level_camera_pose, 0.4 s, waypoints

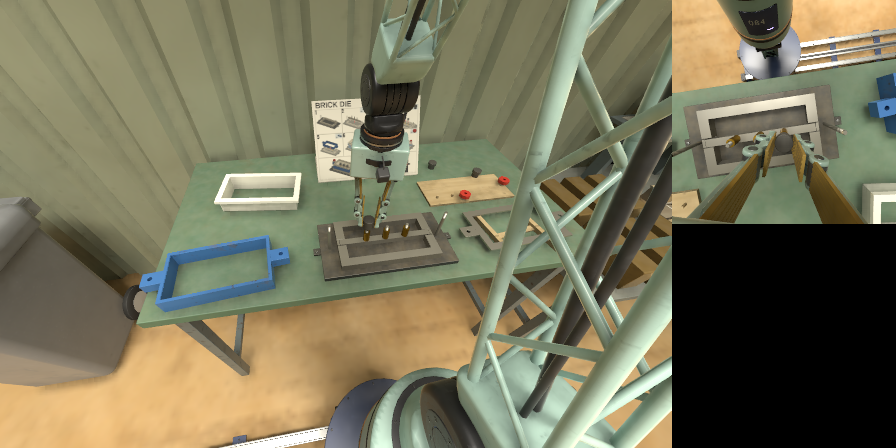R 94 511 485, 0 100 0, -99 0 14, 32. Base. Head -11 48. Camera 648, 0 74 67, 100 0 0
R523628371500600500401500514032 B500500500 E500500

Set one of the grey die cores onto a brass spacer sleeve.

R523629371500600500401500514022 B500500501 E496500
